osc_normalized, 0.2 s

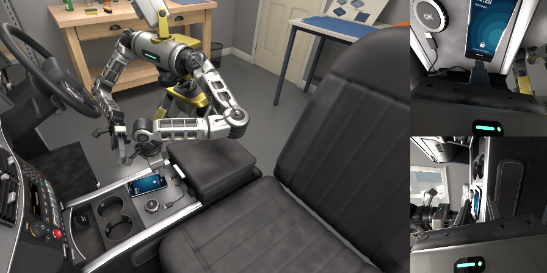R 427 158 105, 48 83 -29, 15 -40 -90, 35. L 370 330 109, -15 8 -99, -45 -89 0, 0. Base. Camera 685 804 751, -58 -50 -65, -66 75 2

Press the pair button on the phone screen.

[0.000, 0.000, 0.000, 0.000, 0.000, 0.000, 0.37, 0.000, 0.000, 0.000, 0.000, 0.000, 0.000, 1.00, 0.000, 0.000, 0.000]
